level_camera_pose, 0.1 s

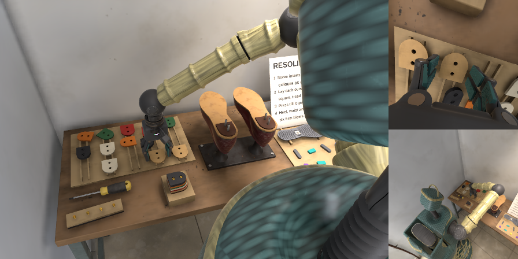R -112 783 730, 1 100 0, -95 1 -31, 70. Base. Camera 822, 2 67 74, 100 -3 0
R472696433501600500405501469070 B500500500

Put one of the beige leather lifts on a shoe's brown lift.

R472697433501600500405501469070
